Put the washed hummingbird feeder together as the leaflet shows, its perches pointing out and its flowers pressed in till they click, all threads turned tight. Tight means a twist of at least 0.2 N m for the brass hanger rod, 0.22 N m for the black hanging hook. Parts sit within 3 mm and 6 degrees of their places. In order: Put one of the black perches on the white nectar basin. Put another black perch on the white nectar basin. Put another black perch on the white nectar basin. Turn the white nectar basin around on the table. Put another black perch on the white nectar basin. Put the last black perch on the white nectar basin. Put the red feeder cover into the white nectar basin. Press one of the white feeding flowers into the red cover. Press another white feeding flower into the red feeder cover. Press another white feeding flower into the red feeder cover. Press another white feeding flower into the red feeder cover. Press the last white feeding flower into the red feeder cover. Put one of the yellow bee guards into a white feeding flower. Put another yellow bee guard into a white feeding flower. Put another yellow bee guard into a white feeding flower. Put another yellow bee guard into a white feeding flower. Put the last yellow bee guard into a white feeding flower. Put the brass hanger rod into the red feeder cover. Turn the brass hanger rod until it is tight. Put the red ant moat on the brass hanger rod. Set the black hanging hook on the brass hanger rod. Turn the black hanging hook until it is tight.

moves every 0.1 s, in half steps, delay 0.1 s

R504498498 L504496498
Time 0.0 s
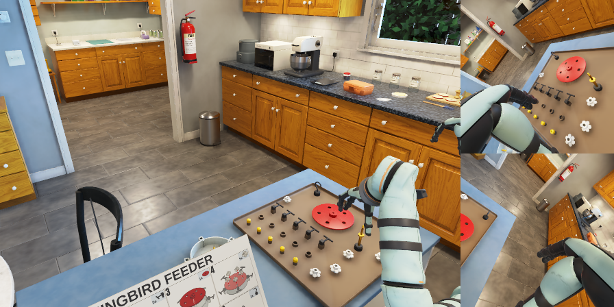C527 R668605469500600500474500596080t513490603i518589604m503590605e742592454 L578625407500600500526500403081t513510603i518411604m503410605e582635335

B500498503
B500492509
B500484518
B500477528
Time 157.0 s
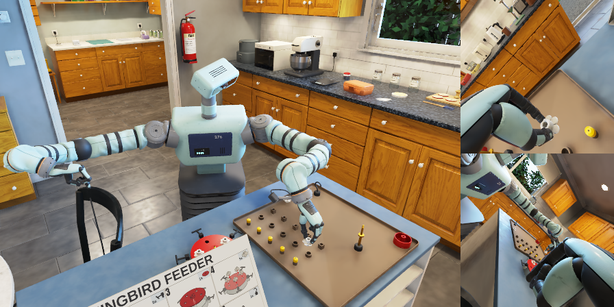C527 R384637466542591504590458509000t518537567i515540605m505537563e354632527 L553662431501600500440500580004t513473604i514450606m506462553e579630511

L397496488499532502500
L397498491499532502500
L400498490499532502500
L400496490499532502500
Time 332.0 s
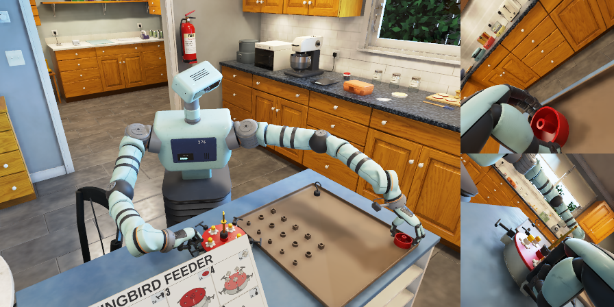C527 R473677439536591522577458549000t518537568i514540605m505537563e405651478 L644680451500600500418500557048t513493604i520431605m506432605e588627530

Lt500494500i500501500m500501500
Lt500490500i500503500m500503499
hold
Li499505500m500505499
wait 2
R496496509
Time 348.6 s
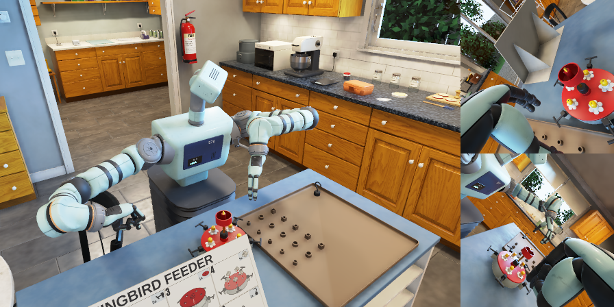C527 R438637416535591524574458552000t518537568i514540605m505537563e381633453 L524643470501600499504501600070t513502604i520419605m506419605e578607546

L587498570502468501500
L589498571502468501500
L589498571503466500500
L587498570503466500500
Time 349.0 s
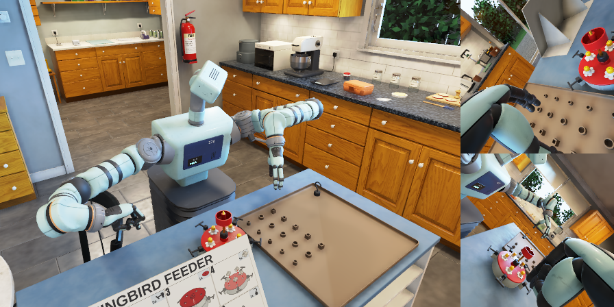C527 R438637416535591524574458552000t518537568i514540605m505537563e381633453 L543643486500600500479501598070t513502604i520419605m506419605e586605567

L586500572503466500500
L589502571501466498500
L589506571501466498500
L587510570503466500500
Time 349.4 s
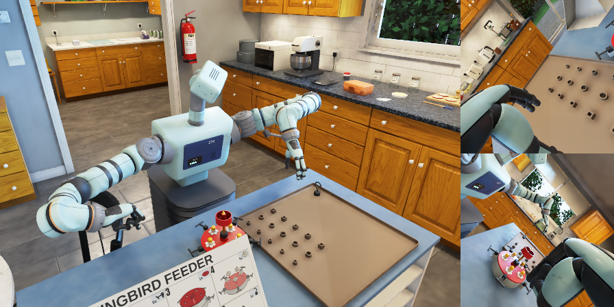C527 R438637416535591524574458552000t518537568i514540605m505537563e381633453 L562643501501600500455501589070t513502604i520419605m506419605e588605588

L587516570502466501500
L586524569500466500500
L583534566501466498500
L574550558503466500500
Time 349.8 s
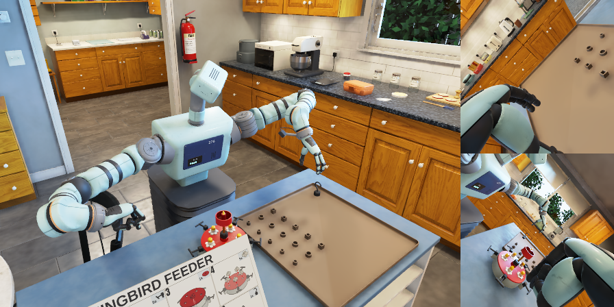C527 R438637416535591524574458552000t518537568i514540605m505537563e381633453 L581649516500600500434500575070t513502604i520419605m506419605e585607606

L563564549503468500500
L542568534500472500500
L522564521498478499500
L507538510501486498500
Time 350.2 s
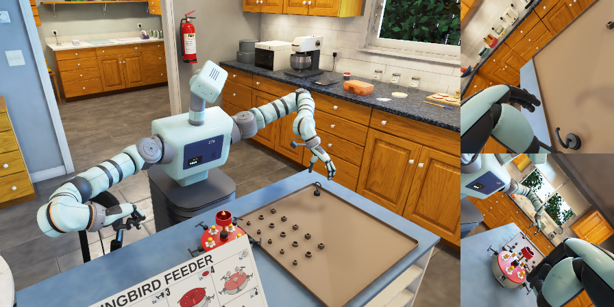C527 R438637416535591524574458552000t518537568i514540605m505537563e381633453 L591665524500600500418499558070t513502604i520419605m506419605e584610611

L500510503
L499498502500500500500
hold
hold
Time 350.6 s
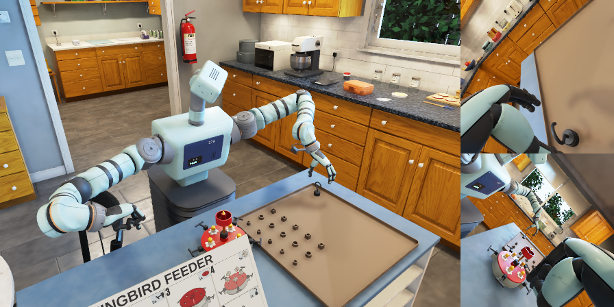C527 R438637416535591524574458552000t518537568i514540605m505537563e381633453 L591666524500600501418499557070t513502604i520419605m506419605e584610611

hold
hold
L502498501
L505500504
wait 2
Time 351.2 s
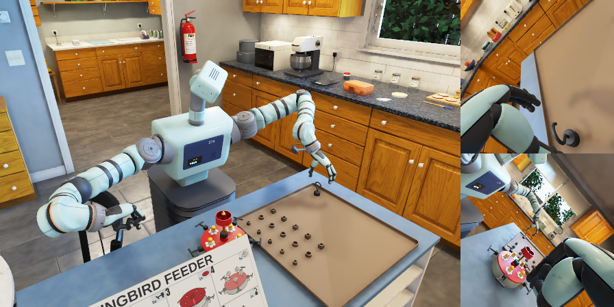C527 R438637416535591524574458552000t518537568i514540605m505537563e381633453 L592666524500600501418499557070t513502604i520419605m506419605e584610611

hold
L499496502t500495500i500505500m500504500
Lt500490500i500510500m500509500
Lt500487500i500513500m500512500
Lt499488500i500511500m500512500
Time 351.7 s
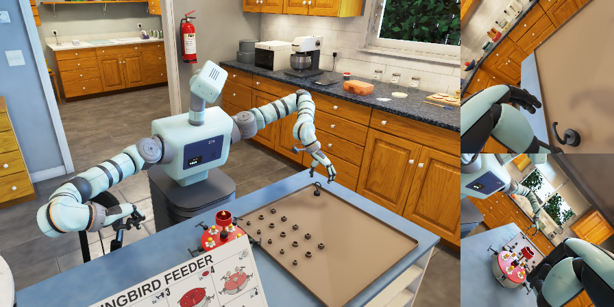C527 R438637416535591524574458552000t518537568i514540605m505537563e381633453 L592666524500600501418499557053t513494604i520429605m506427605e584610611

Lt500497500i500502500m500501500
Li500501500m500501500
Lt500502500m500501500
Lt500496500i499503500m500504500
Lt500499500i500501500m500501500
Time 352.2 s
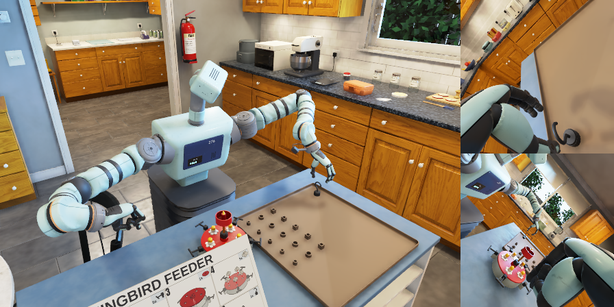C527 R438637416535591524574458552000t518537568i514540605m505537563e381633453 L592666524500600501418499557045t513490604i520433605m506432606e584610611

Lm500501500
Lt500495500i500503500m500503500
Lt500498500i500501500m500502500
Lt500496500i500502500m500502500
Lt499500500i500499500m499500500
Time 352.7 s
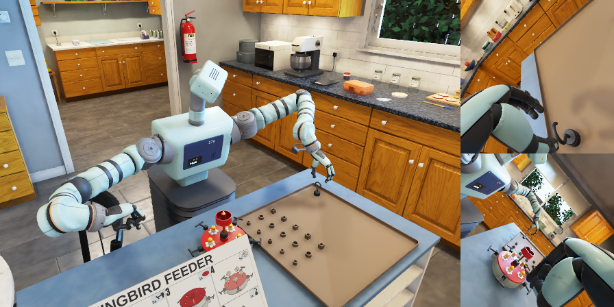C527 R438637416535591524574458552000t518537568i514540605m505537563e381633453 L592666524500600501418499557038t513486605i520435605m505435605e584610611

Li500499500
Lt500501500i500499500
Li500501500
Li500501500m501500500
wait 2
L498512503498500499500
L495526504
L495528504
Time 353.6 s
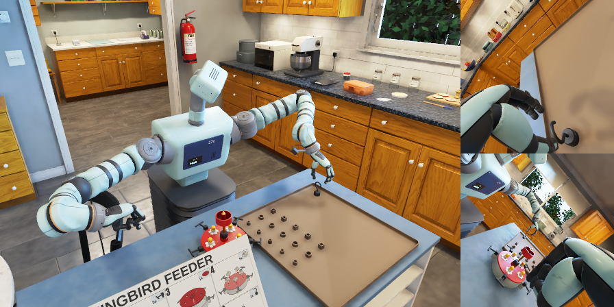C527 R438637416535591524574458552000t518537568i514540605m505537563e381633453 L591669524500600500418500557038t513486605i520436605m506435605e585611611

L498528503
L499528502
L500528503
L500528503
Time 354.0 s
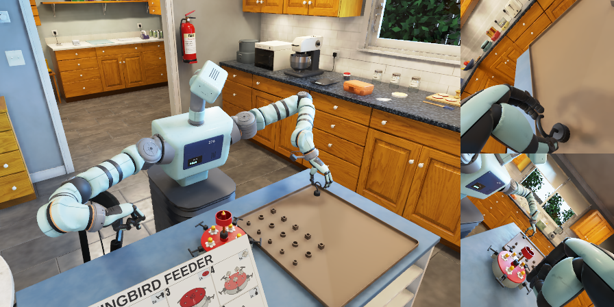C527 R438637416535591524574458552000t518537568i514540605m505537563e381633453 L591676524500600500418500557038t513486605i520436605m506435605e586613609

L499528502
L499528502
L499526502
L499514502
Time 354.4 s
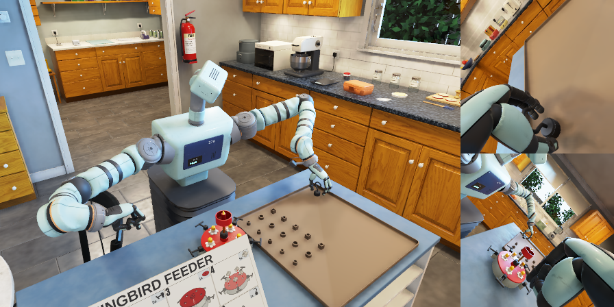C527 R438637416535591524574458552000t518537568i514540605m505537563e381633453 L591683524500600500418500557038t513486605i520436605m506435605e587615608

L500502503
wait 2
Lt500497500i500503500m500503500
Lt500495500i500505500m500505500
Lt500495500i500505500m500506500
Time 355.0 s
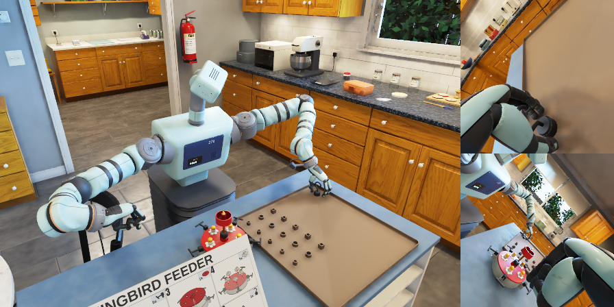C527 R438637416535591524574458552000t518537568i514540605m505537563e381633453 L591683524500600500418500557035t513485605i520437605m506437605e587615607

Lt500495500i500505500m500506500
Lt500496500i500505500m500506500
Lt500496500i500505500m500506500
Lt500495500i500505500m500506500
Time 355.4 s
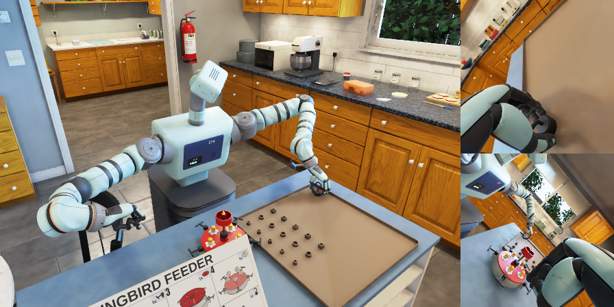C527 R438637416535591524574458552000t518537568i514540605m505537563e381633453 L591683524500600500418500557023t513480605i520443605m506444606e587615607

Lt500500499i500501500m500506500
Lt500498499i500502499m500501499
Lt500493498i499503499m499502498
Lt501489498i499505499m499502498
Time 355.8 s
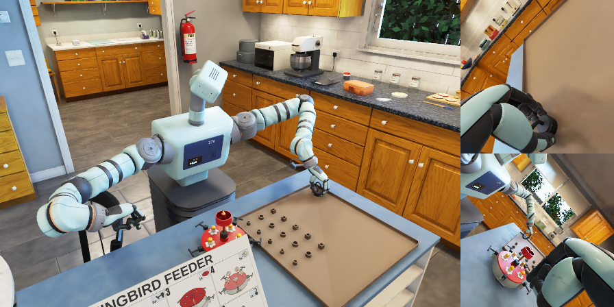C527 R438637416535591524574458552000t518537568i514540605m505537563e381633453 L591683524500600500418500557020t513479604i520445605m506448605e587615607

Lt501488497m500504498
Li499506499
Lt501490498i499507498
hold
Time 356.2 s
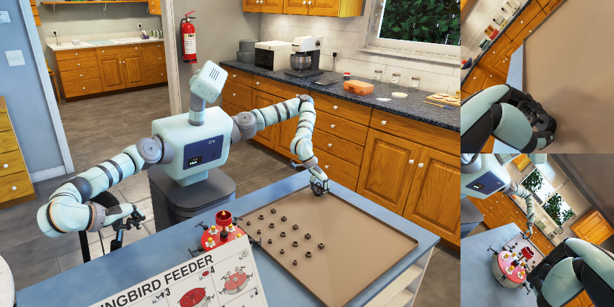C527 R438637416535591524574458552000t518537568i514540605m505537563e381633453 L591683524500600500418500557017t512476604i520445606m506448605e587615607

hold
L497476500
L496452499
L489426494
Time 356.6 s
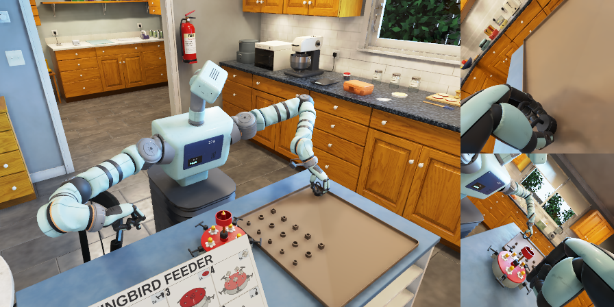C527 R438637416534591524574458552000t518537568i514540605m505537563e381633453 L591680524500600500418500557017t512477604i520445605m506449605e586614608

L481406488
L468402479e501476478
L457406468e507476458
L445416457
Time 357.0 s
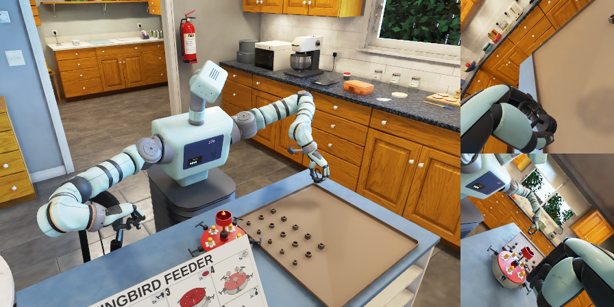C527 R438637416535591524574458552000t518537568i514540605m505537563e381632453 L585660520500600500418500557017t512477604i520445605m506449605e586608605

L434430451
L426440445
L421450441t503490497m499504499
L418460439
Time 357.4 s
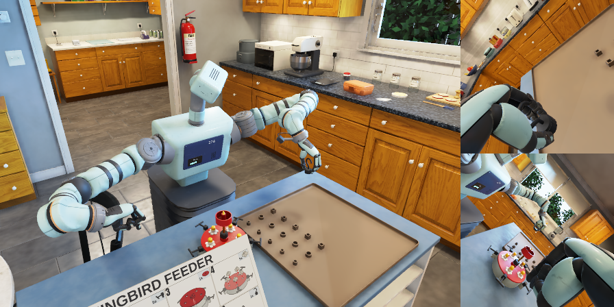C527 R438637416534591524574458552000t518537568i514540605m505537563e381633453 L571646508500600500418500557017t512477604i520445605m506449605e587603585

L417468438
L415474437
L412480437
L414486438497502500500
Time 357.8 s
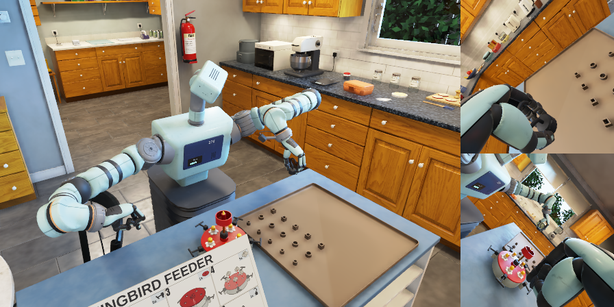C527 R438637416534591524574458552000t518537568i514540605m505537563e381633453 L550639491501600501418500557017t513477604i520445605m505449605e579594561

L415488437
L415492437
L413494436
L413496436t501490498i499507498m500502500e428500419
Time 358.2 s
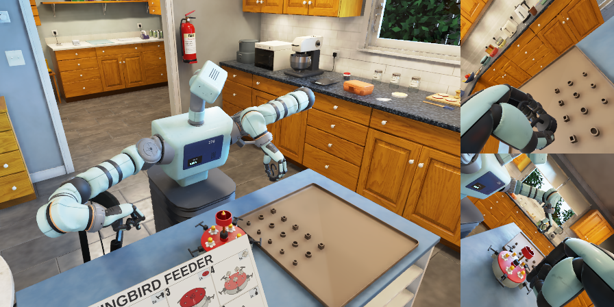C527 R438637416534591524574458552000t518537568i514540605m505537563e381633453 L530638476501600501418500557017t513477604i520445605m505449605e565589542

L413496436e426510422
L415498437
L415500437
L415504437
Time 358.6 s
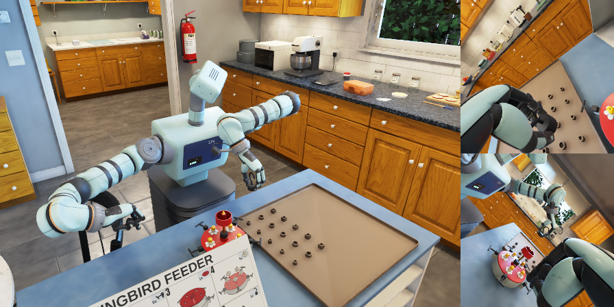C527 R438637416534591524574458552000t518537568i514540605m505537563e381632453 L513638463501600501418501557017t513477604i520445605m505449606e546590526

L420510440
L434522451
L455532464
L480522483
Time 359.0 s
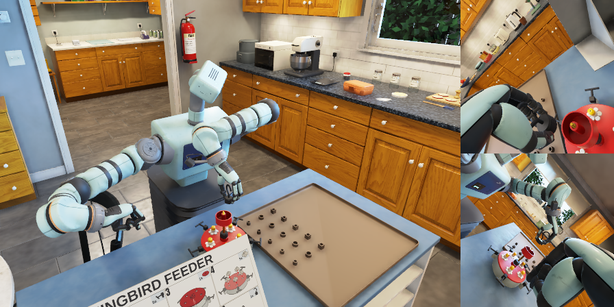C527 R438637416535591524574458552000t518537568i514540605m505537563e381633453 L497642450501600501418501557017t513477604i520445605m505449606e529595517

L497506498
hold
hold
hold
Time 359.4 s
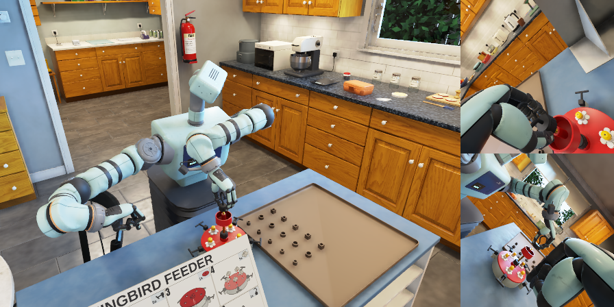C527 R438637416535591524574458552000t518537568i514540605m505537563e381633453 L495644449501600500418501558017t513477604i520445605m505449606e529596517

hold
hold
L502496504
hold
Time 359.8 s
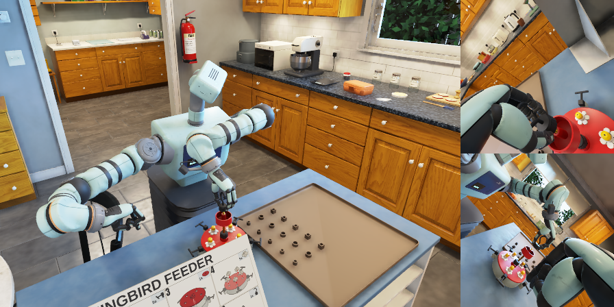C527 R438637416535591524574458552000t518537568i514540605m505537563e381633453 L495644449501600499418501558017t513477604i520445605m505449606e529596517

L502496504
hold
hold
L501504506500500497500
L502510507501500496500
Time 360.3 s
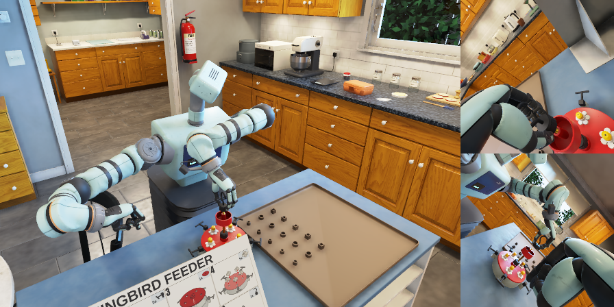C527 R438637416535591524574458552000t518537568i514540605m505537563e381633453 L496645449501600499418501558017t513477604i520445605m505449606e529596517

L502506507
hold
Lt500490497m500503498
hold
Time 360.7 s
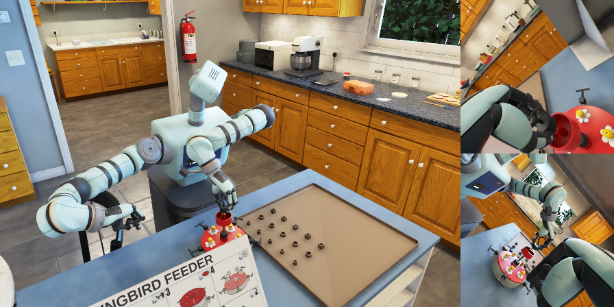C527 R438637416535591524574458552000t518537568i514540605m505537563e381633453 L496646449502600500418502558017t512477604i520445605m505449605e529596517

L500498503
L500500503
L499504504500500497500e501514496
L499504504
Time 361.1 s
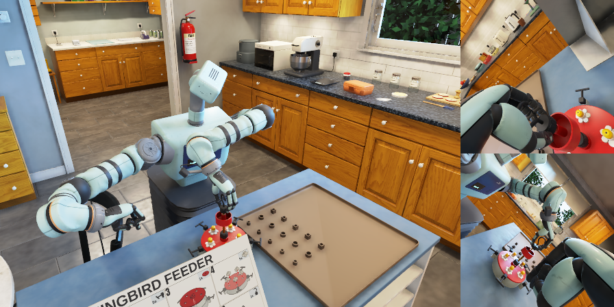C527 R438637416535591524574458552000t518537568i514540605m505537563e381632453 L496647449503600500418503558017t511477604i520445605m505449605e529597516

L500504503500500500500
L502504504
L500506503t503491498i498508498
L500508503
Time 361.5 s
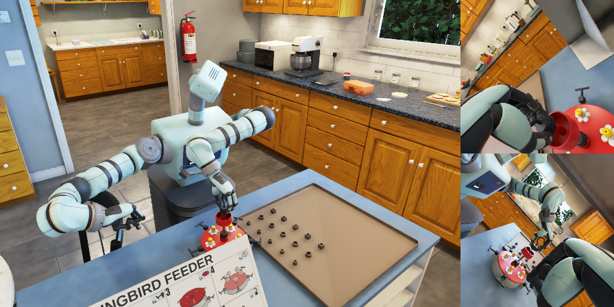C527 R438637416535591524574458552000t518537568i514540605m505537563e381632453 L496648450503600500418503558017t511476604i520446605m505449605e529598516

L500496503
hold
hold
L501494506
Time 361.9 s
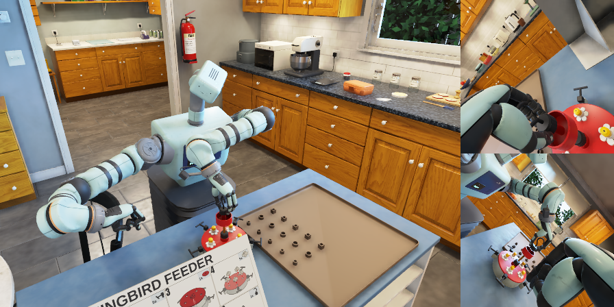C527 R438638415535591525574458552000t518537568i514540605m505537563e381632453 L496648449503600500418502558017t512477604i519445606m505450605e529598516

hold
Lt502490498m501501500
hold
hold
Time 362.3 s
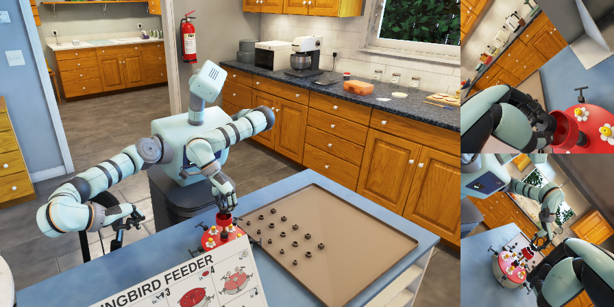C527 R438637416535591524574458552000t518537568i514540605m505537563e381632453 L496648449503600500418503558017t513477604i519445606m506449605e529598516

L502500504
L502502504
L500502503500500503500
L499504504
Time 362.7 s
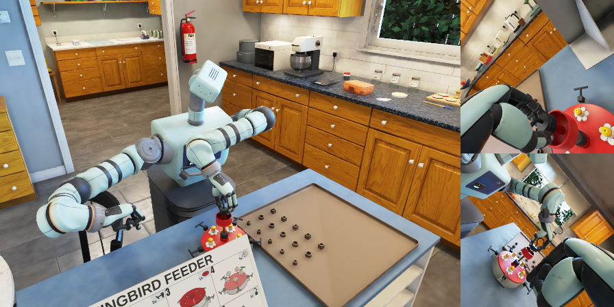C527 R438637416535591524574458552000t518537568i514540605m505537563e381632453 L496648449503600500418502558017t513476604i519445606m506449605e529598516

L499504504500500500500
L500502503
hold
hold
R528498523
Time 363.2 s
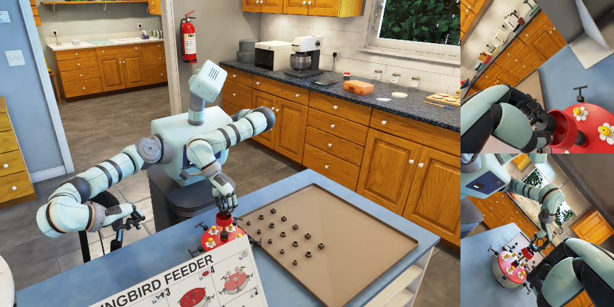C527 R438637416535591524574458552000t518537568i514540605m505537563e381632453 L496649449503600500418502558016t513476604i519445606m506449605e529599516

R556498542500498500500
R573502552500496500500
R580506557500496500500
R580514560501496498500
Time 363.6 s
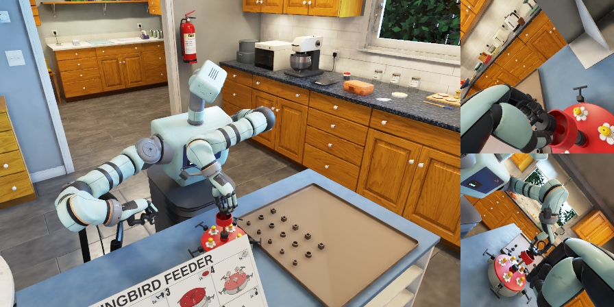C527 R450638424533591525573458554000t518537568i514540605m505537563e383639452 L496649449503600500418502558016t513476604i519445606m506449605e529599516

R579526559500496497500e529550491
R573540552500496497500e532554494
R567554547501496498500e530554497 Lt500491497
R553568539500496500500e520552503
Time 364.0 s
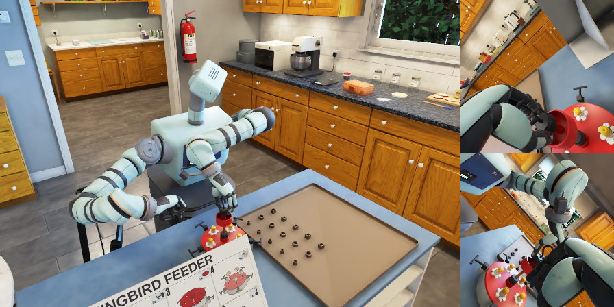C527 R467646436533591526571458556000t518537568i514540605m505537563e389650451 L496649449503600500418502558016t513476604i519445606m506449605e529599516

R536574529500496500500e514548508
R520566517
R510556510498498499500
R505542506
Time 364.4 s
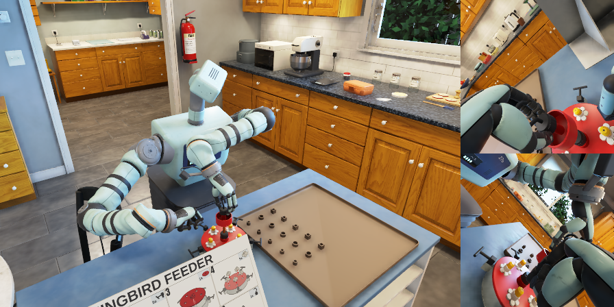C527 R474663441533591527570458558000t518537568i514540605m505537563e390658453 L496649449503600500418502558016t512476604i519445606m506449605e529599516

R502530504
R500526503
R500526503
R500524503
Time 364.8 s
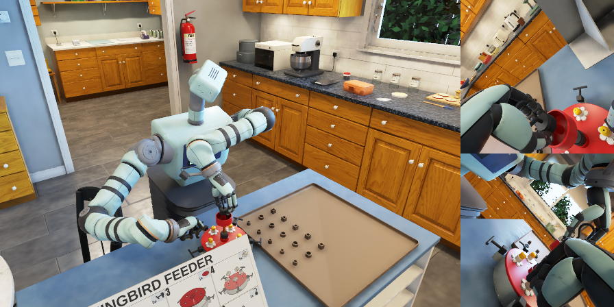C527 R474670441533591527570458558000t518537568i514540605m505537563e390661455 L496649449503600500418502558016t512476604i519445606m506449605e529599516

R500524503500500500500
R500524503
R502522501 Lt502491498
R503514500
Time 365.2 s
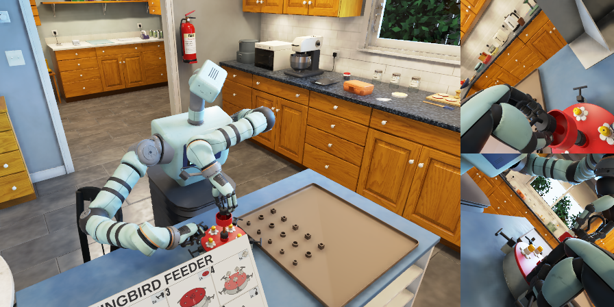C527 R474676441533591527570458558000t518537568i514540605m505537563e389663456 L496649449503600500418502558016t512476604i519445606m506449605e529599516

R502502497
hold
R502496501
hold
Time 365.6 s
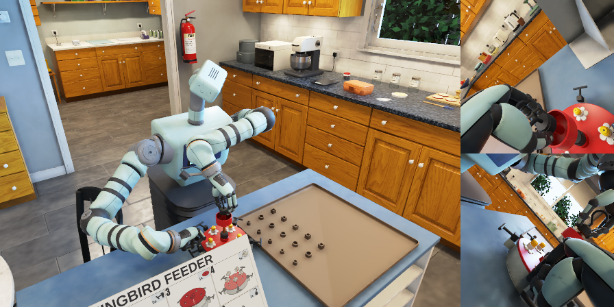C527 R474677440533591527570458558000t518537568i514540605m505537563e390663456 L496649449503600500418502558016t512477604i519445606m506449605e529599516

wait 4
R503496502
hold
R500496503
hold
hold
L502498504500536503500
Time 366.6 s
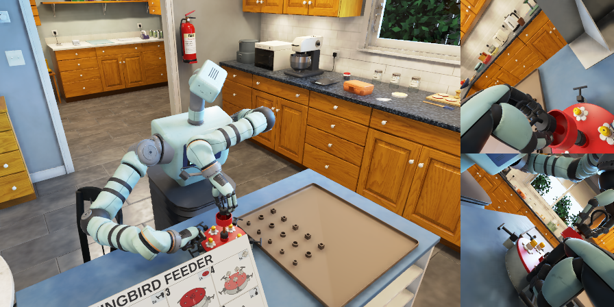C527 R475677440533591527570458558000t518537568i514540605m505537563e390663455 L496649449502600500421502561016t512476604i519445606m506449605e529599516

L503496502501574506500
L506498502501586506500
R502496504 L505498504499586502500
L503498502500586500500
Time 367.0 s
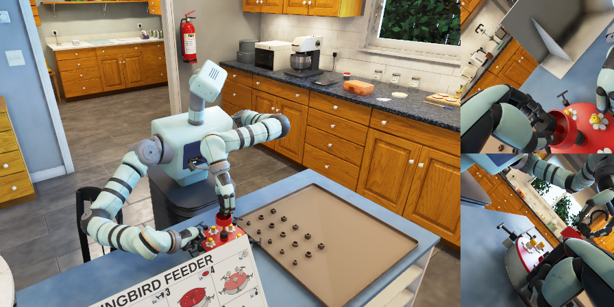C527 R475677440533591527570458558000t518537568i514540605m505537563e390663455 L496649449500600500465500594017t514477604i519445606m506450605e547609518

L502498501500586500500
L502498501499586502500
L502498501499586502500
Ri500499500 L502498501499586502500
